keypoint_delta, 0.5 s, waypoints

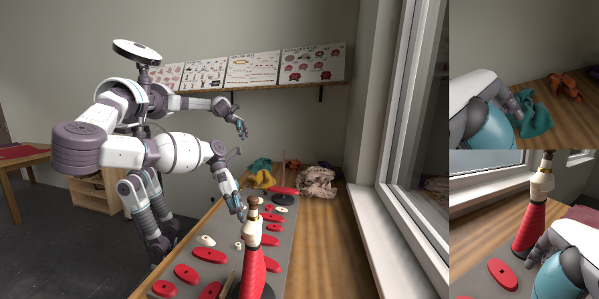R 44 411 681, 38 92 -1, -5 1 -100, 45, tips 21 13 153, 22 102 154, 9 55 93. L 123 256 1351, 36 92 -15, -38 0 -93, 43, tips 22 -14 153, 22 -101 155, 9 -54 93. Base. Camera 1378, -1 25 97, 100 4 0

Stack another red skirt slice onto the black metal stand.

R572595540513500469477498477t500500500i500500500m500500500 L499499502500501505497501496t500500500i500500500m500500500 B500500500
